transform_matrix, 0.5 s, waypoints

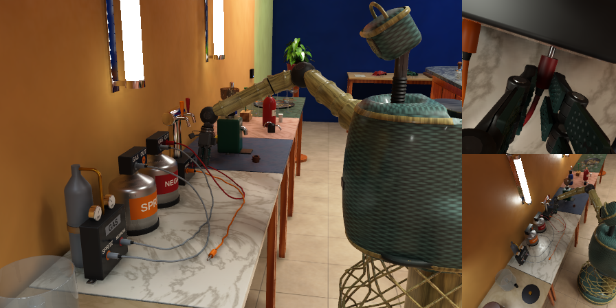R 781 -607 72, 11 20 -97, -8 -98 -21, 16. Base. Camera 398 1463 722, 11 -95 -28, -99 -12 0
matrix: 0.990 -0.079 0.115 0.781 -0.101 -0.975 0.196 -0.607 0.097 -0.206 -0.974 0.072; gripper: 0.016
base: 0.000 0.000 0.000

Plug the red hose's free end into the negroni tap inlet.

matrix: 0.984 -0.082 0.155 0.804 -0.111 -0.976 0.187 -0.608 0.136 -0.201 -0.970 0.073; gripper: 0.000
